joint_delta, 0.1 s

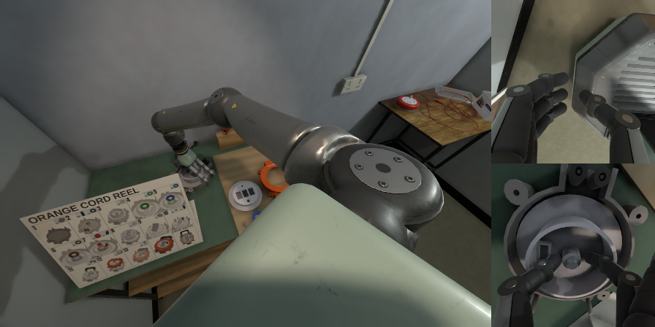R joints 82 15 -119 46 -65 16 -74, 639 -233 837, -6 -3 -100, -94 -33 7, 29, tips 0 -25 144, 23 102 130, 0 22 146, -23 100 132. L joints 19 25 -128 49 0 -18 -146, 121 284 435, 1 -1 -100, 1 -100 1, 13, tips 0 17 145, 23 -15 147, 0 -15 147, -23 -15 147. Torso joints 817. Base. Head -46 52. Camera 107 -54 1537, 43 -44 -79, -72 -70 0

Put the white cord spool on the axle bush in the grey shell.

R512509505519491496505507t500496501i500500500m500502501r500503497 L500500500500500500500501t500500500i500499500m500499500r500499500 B500500500
